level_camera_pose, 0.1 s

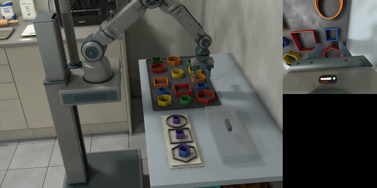R 266 873 1534, 0 100 0, 100 0 5, 59. Base. Camera 949, -3 52 85, 100 6 0
R566718634500600500600500505059 B500500500

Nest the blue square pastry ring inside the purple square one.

R568721638500600500600500505059
